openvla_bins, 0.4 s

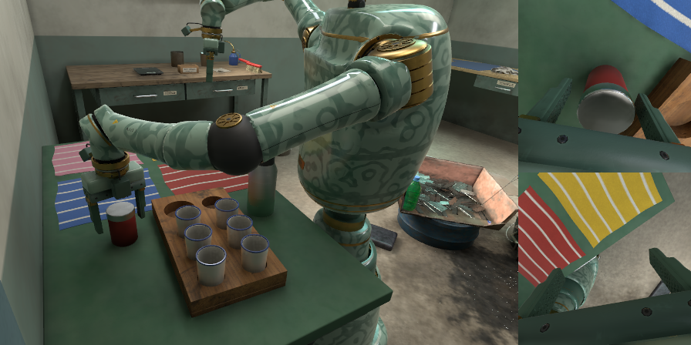R -171 -337 1157, -11 89 44, -11 -45 88, 110. L -303 103 733, -6 89 46, 74 -27 61, 82. Base. Camera 1297, 6 -89 -45

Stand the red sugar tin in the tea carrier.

128 128 128 128 128 128 255 128 130 129 128 128 128 190 128 128 128
